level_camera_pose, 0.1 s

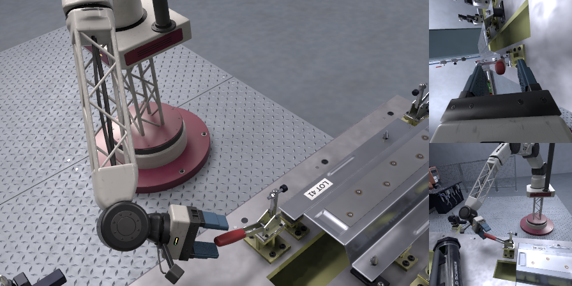R -50 793 586, 92 38 11, -34 90 -28, 60. Camera 1550, -5 68 74, 100 7 0
R488698396592538511466590472060

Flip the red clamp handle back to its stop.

R479691399589545509460585467060
